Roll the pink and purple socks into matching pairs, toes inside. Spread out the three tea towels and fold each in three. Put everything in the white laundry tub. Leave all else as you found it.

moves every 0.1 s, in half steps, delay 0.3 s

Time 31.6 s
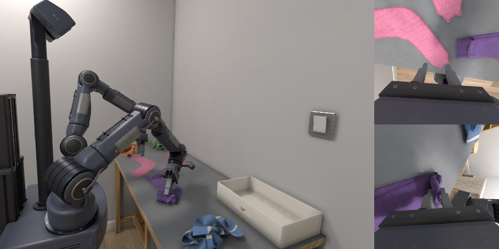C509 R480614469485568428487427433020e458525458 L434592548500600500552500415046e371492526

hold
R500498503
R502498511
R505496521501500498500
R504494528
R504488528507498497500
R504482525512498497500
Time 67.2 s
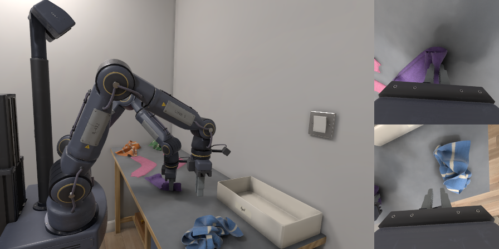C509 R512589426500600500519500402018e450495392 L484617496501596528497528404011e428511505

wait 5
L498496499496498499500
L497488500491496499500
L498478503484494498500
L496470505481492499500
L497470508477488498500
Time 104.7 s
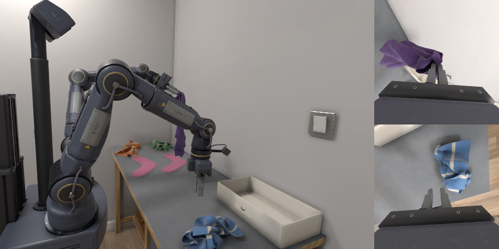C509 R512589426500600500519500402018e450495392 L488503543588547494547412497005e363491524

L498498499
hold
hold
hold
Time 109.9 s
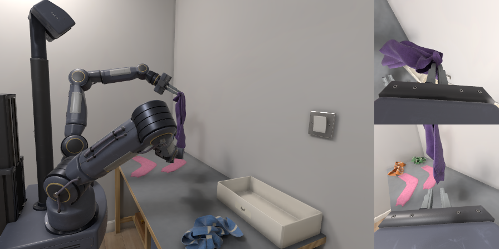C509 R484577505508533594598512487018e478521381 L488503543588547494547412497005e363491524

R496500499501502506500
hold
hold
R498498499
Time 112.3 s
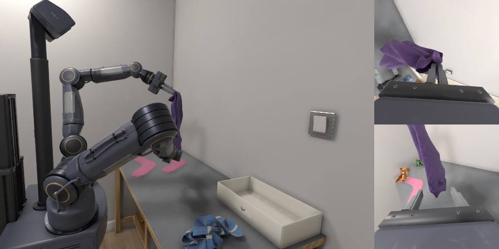C509 R482577505506534594596525485071e479522380 L483503525588547494547412497005e354490519

L490498476
L492498484
L496498492
L498498496
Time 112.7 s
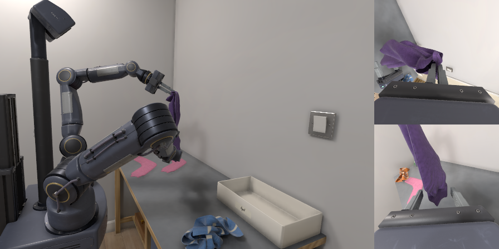C509 R482577505506534594596525485071e479522380 L481503518588547494547412497005e352491518

hold
hold
hold
hold
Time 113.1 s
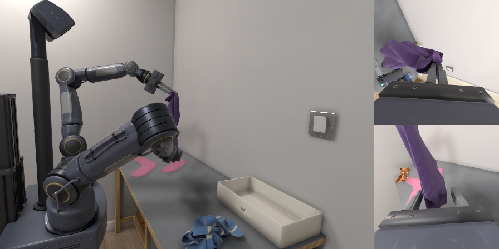C509 R482577505506534594596525485071e479522380 L480503517588547494547412497005e352491518

hold
hold
hold
hold
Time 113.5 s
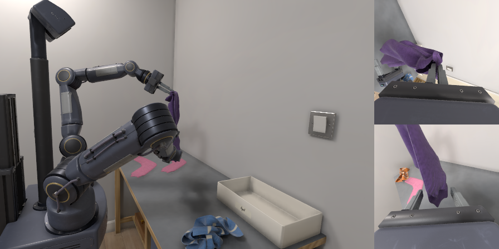C509 R482577505506534594596525485071e479522380 L480503517588547494547412497005e352491518

hold
hold
hold
hold
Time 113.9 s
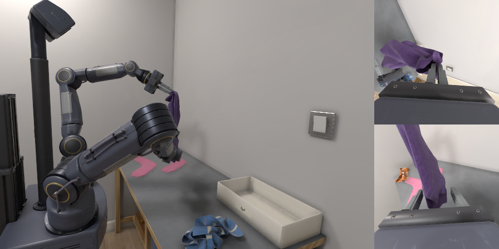C509 R482577505506534594596525485071e479522380 L480503517588547494547412497005e352491518

hold
hold
hold
hold
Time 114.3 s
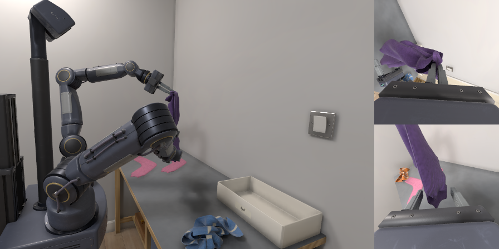C509 R482577505506534594596525485071e479522380 L480503517588547494547412497005e352491518

hold
hold
hold
hold
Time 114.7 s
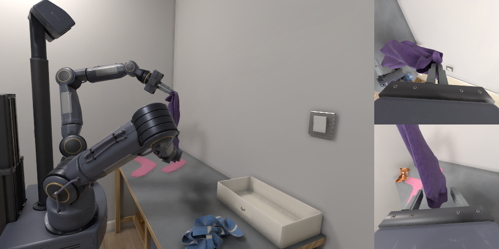C509 R482577505506534594596525485071e479522380 L480503517588547494547412497005e352491518

hold
hold
hold
hold
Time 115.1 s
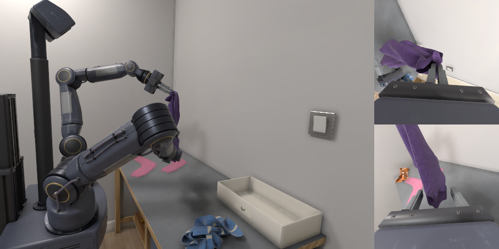C509 R482577505506534594596525485071e479522380 L480503517588547494547412497005e352491518

hold
hold
L493506493
L489514487
L486516485
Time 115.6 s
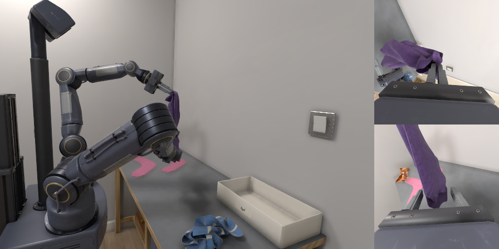C509 R482577505506534594596525485071e479522380 L480503517588547494547412497005e352491518

L488514486
L493508490
L496502495
hold
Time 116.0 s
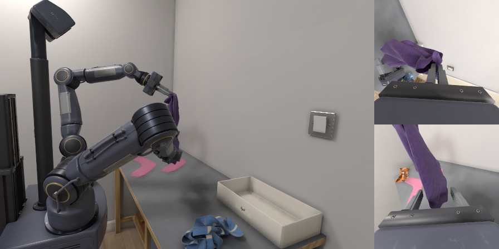C509 R482577505506534594596525485071e479522380 L478506515588547494547412497005e349491516

hold
R498500499500500500460
R498500499500500500460
R498498499500500500460
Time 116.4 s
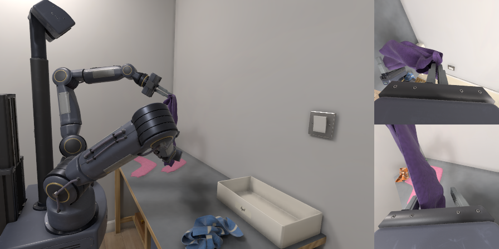C509 R482577505506534594596525485071e479522380 L478507514588547494547412497005e349491516

hold
hold
R497498500500500500460
R497498500500500500460
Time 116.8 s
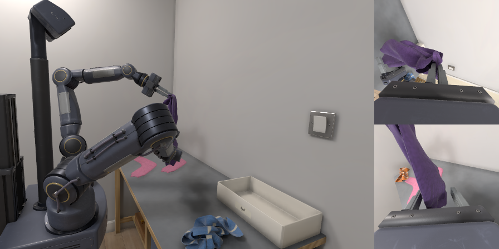C509 R482577505506534594596525485066e479523380 L478507514588547494547412497005e349491516

R498500499500500500469
hold
hold
hold
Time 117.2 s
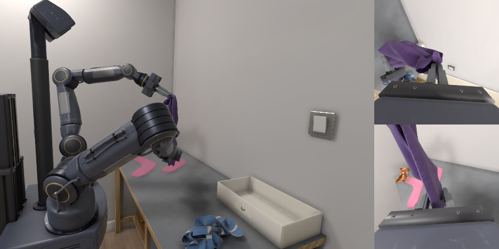C509 R482577505506534594596525485022e479522380 L478507514588547494547412497005e349491516

hold
hold
hold
hold
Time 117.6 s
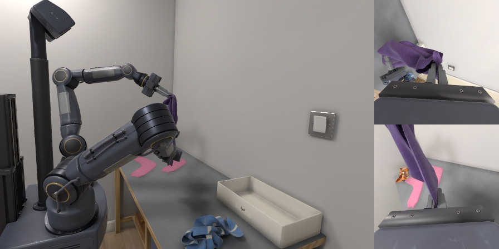C509 R482577505506534594596525485004e479523380 L478507514588547494547412497005e349491516

hold
hold
hold
hold
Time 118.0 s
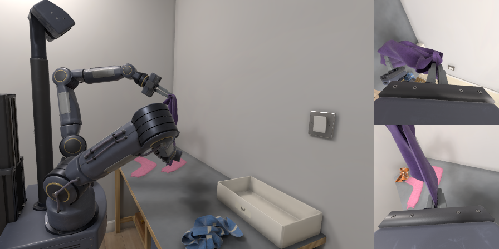C509 R482577505506534594596525485004e479523380 L478507514588547494547412497005e349491516

hold
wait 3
L510500500500500500500
L523504502500500503500
L542510503500500507500
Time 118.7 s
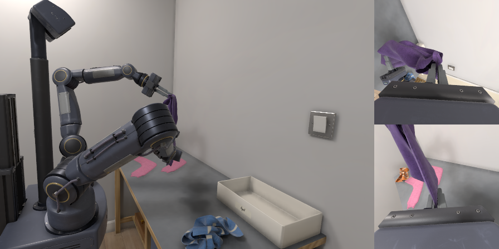C509 R482577505506534594596525485004e479523380 L478507514588547494547412497005e349491516

L555514503500498510500
L561520505501498513500
L561524505501500513500
L555530503502500514500
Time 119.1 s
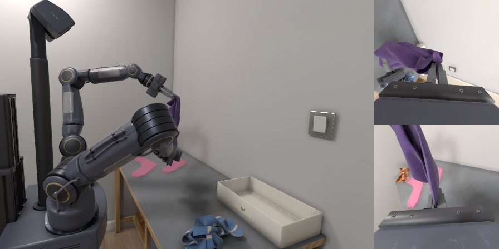C509 R482577505506534594596525485004e479523380 L487509515585552495552414497005e359490521

L551536505502498518500e581516521
L548542505500498520500
L545548506500500520500
L540550502500500520500
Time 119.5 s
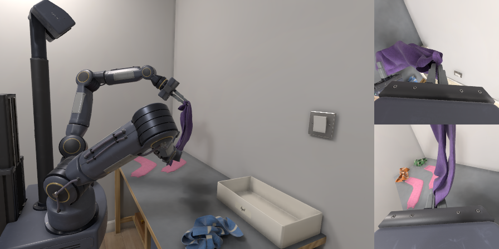C509 R482577505506534594596525485004e479523380 L500516516578562495562422496005e377492526

L536552501502500518500
L526544502502500514500
L516530502500500510500
L506514502501500506500
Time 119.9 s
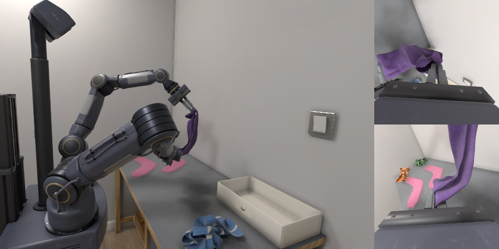C509 R482577505506534594596525485004e478523380 L510527517568573496573432495005e392497527

hold
hold
hold
hold
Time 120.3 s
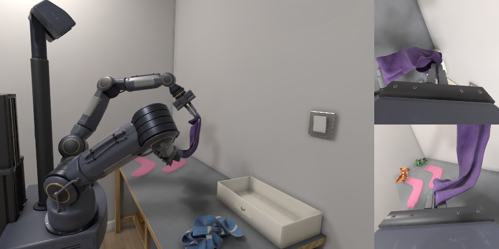C509 R482577505506534594596525485004e478523379 L512531517565576496576435495005e397498527

L498498499500500500540
L498498499500500500540
L497498498499500502540
L496498499499500502540
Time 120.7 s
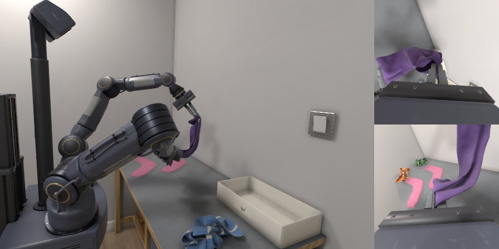C509 R482577505506534594596525485004e479523379 L512531517565576496576435495005e397498527

L497498500500500500540
L497498500500500500527
hold
hold
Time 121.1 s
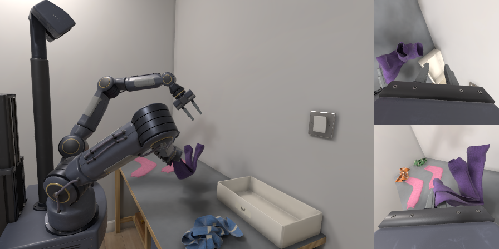C509 R482577505506534594596525485004e479523379 L512531517564577496576436495045e397498527

L498500499
hold
hold
hold
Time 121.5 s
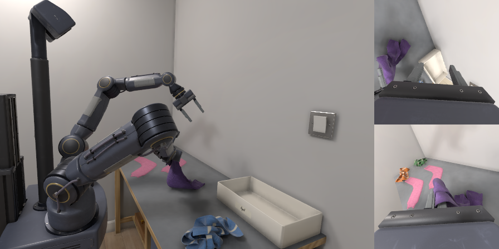C509 R482577505506534594596525485004e479523379 L512531517564577496577436495066e397498527

L487498508500502497500
L473496517499506494500
L453494530499512492500
L441494541498518489500
L433494548498520486500
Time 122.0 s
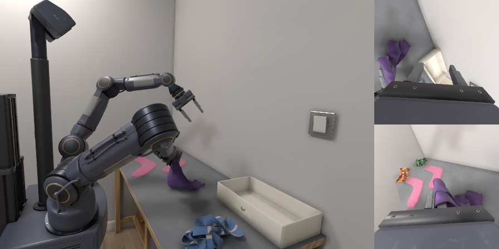C509 R482577505506534594596525485004e479523379 L510531519565575494575434494066e393498528

L429496550496520485500
L432496550497522488500
L435498549497524488500
L439504547494524488500
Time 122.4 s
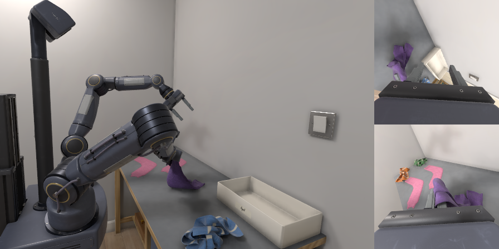C509 R482577505506534594596525485004e479523379 L496530529571568483567427485066e376496533

L438510549494526488500
L440520548494526488500e475512521
L442530547494526488500
L443544548493528490500
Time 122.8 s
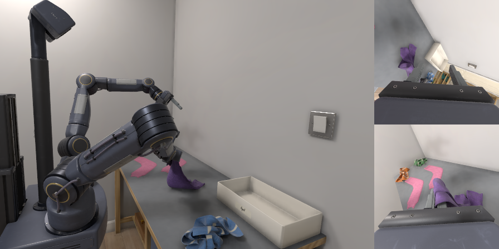C509 R482577505506534594596525485004e479523379 L482531540573561468556421477066e365496533

R498498499 L444552546493528490500
L447562546493526490500
L448568544493526490500
L454568540493524490500
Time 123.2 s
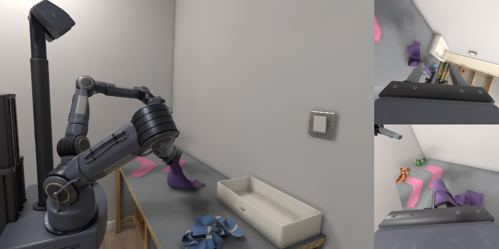C509 R482577505506534594596525485004e479523379 L470540550569552451544415471066e362500541

L459566537494522491500
L470550525497518493500
L481534516498512496500
L491516506
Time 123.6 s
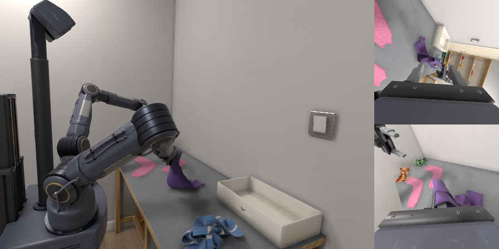C509 R482577505506534594596525485004e479523379 L460555560563544436531410469066e361510553

hold
L500498497500500500500
hold
hold
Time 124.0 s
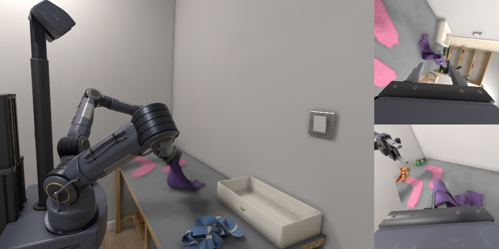C509 R482577505506534594596525485004e479523379 L458560562560542432528409469066e362514557

hold
R500490503502498494500
R506462519510492480500
R515414541521486461500
R525364555536484440500
R530328554544488426500e531546508
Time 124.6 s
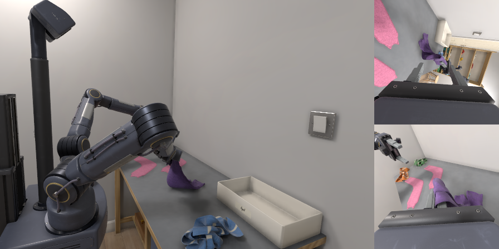C509 R482576506506533594597522486004e479523380 L458560562560542432528409469066e362515557

R536314539546494422500e530548509
R537330517542502432500e526544509
R532370501534506450500
R519428494520506472500
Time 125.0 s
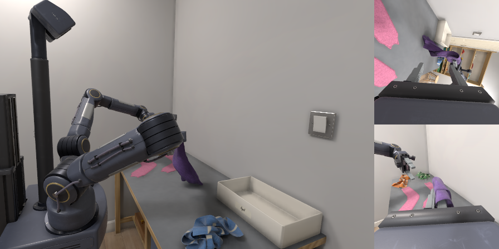C509 R488545517505505600597478496004e485531381 L458560562560542432528409469066e362514557

R506474495
hold
R497498498501500498500
hold
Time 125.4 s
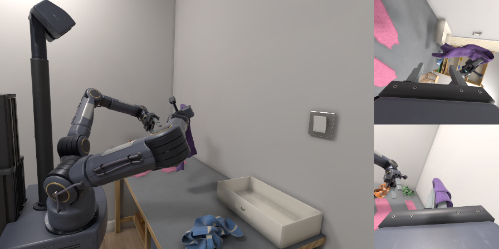C509 R494522518506483598586450486004e487536382 L458560562560542432528409469066e362514557

hold
hold
hold
hold
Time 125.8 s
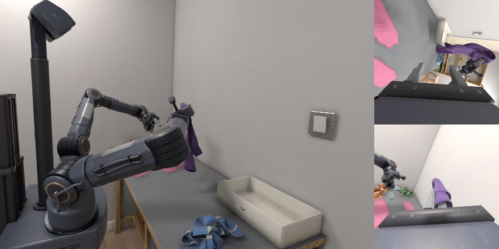C509 R494522518506482598585450486004e487536382 L458560562560542432528409469066e362514557

hold
hold
hold
hold
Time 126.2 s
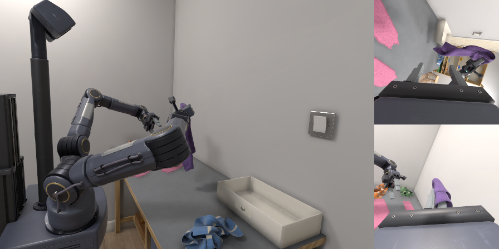C509 R494522518506482598585450486004e487536382 L458560562560542432528409469066e362514557

hold
hold
hold
hold
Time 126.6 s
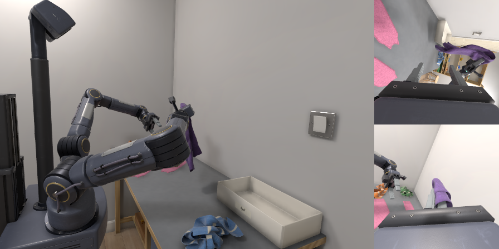C509 R494522518506483598585450486004e487536382 L458560562560542432528409469066e362514557

hold
hold
hold
hold
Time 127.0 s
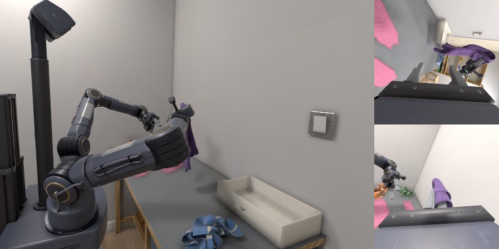C509 R494522518506483598585450486004e487536382 L458560562560542432528409469066e362514557

hold
hold
hold
hold
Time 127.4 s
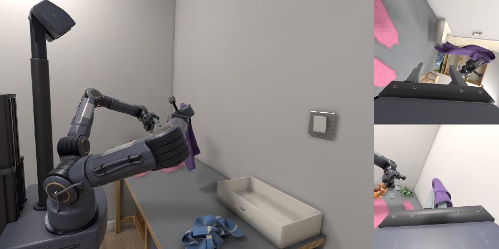C509 R494522518506483598585450486004e487536382 L458560562560542432528409469066e362514557

hold
hold
hold
hold
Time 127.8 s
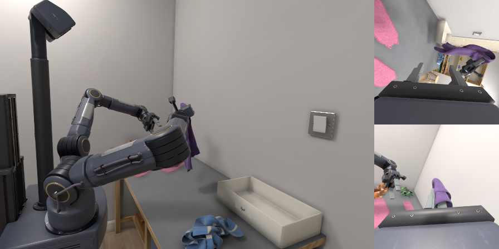C509 R494522518506483598585450486004e487536382 L458560562560542432528409469066e362514557

hold
hold
hold
hold
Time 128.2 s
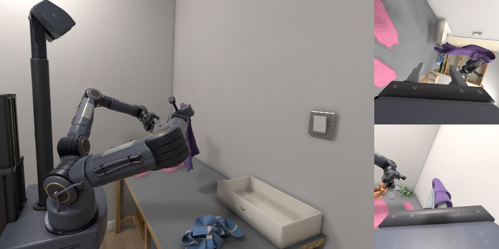C509 R494522518506483598585450486004e487536382 L458560562560542432528409469066e362514557

hold
hold
hold
hold
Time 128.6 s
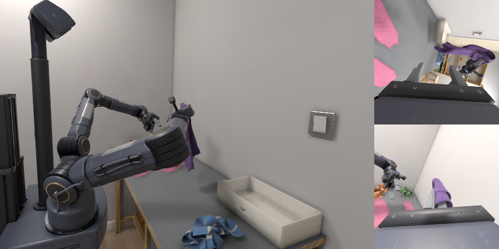C509 R494522518506483598585450486004e487536382 L458560562560542432528409469066e362514557

hold
hold
hold
hold
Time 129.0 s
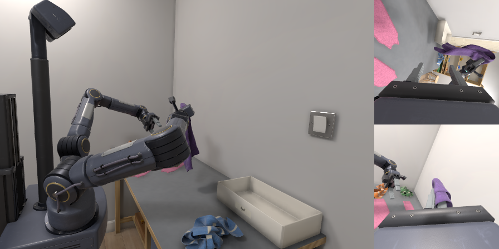C509 R494522518506483598585450486004e487536382 L458560562560542432528409469066e362514557

hold
hold
hold
hold
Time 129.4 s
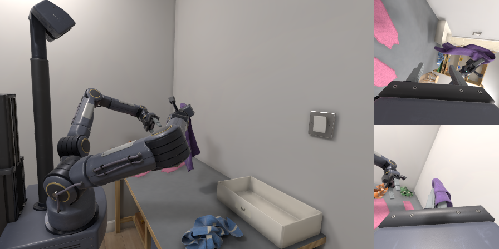C509 R494522518506483598585450486004e487536382 L458560562560542432528409469066e362514557

hold
R501498498501502498500
R507494497504506491500
R518488496508510479500
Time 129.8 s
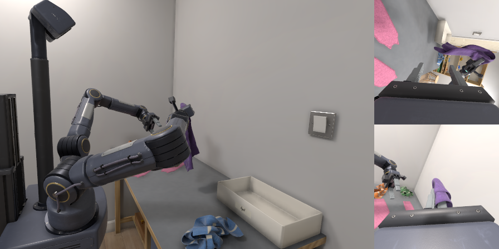C509 R494522518506483598585450486004e487536382 L458560562560542432528409469066e362514557

R529482491514518463500
R535474486521526446500
R534466477523530430500
R528460471521534416500e490476507
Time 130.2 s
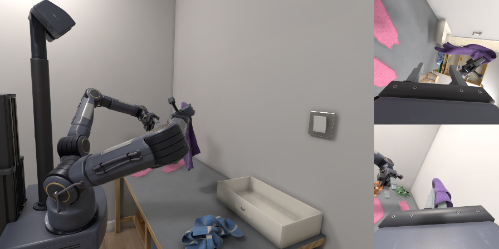C509 R497520518509477597578441479004e486533383 L458560562560542432528409469066e362514557

R519458464518534410500e480462508
R506460460511530417500e472454502
R499468464507524436500e470458498
R496480475504514464500e478472499
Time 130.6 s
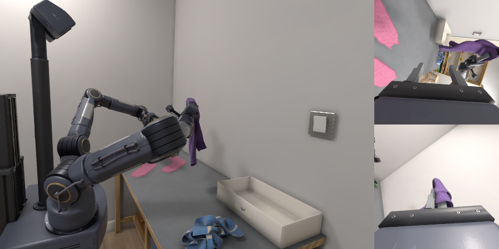C509 R504513513512456589529416454004e483527384 L458560562560542432528409469066e362514557

R498492489501506486500
hold
hold
hold
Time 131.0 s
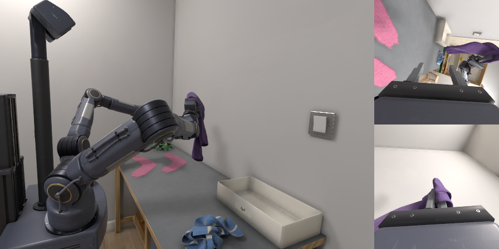C509 R504508507505449586487415450004e478520384 L458560562560542432528409469066e362515557

hold
hold
hold
hold
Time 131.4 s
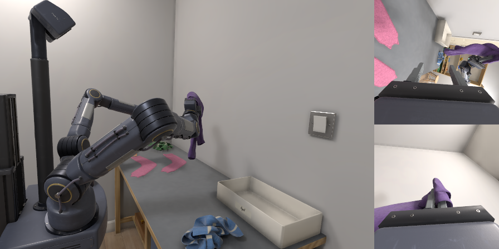C509 R504508507505449586487414450004e478520384 L458560562560542432528409469066e362515557

hold
hold
hold
hold
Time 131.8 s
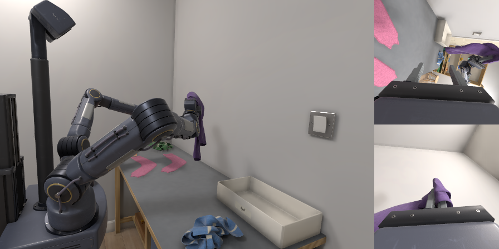C509 R504508507506449586487414450004e478520384 L458560562560542432528409469066e362515557

hold
hold
hold
hold
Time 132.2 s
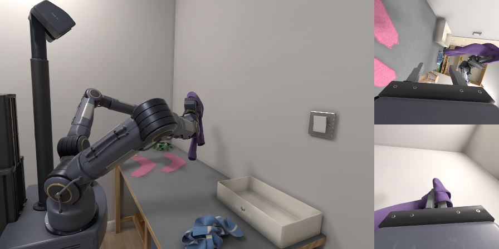C509 R504508507506449586487414450004e478520384 L458560562560542432528409469066e362515557

hold
hold
hold
hold
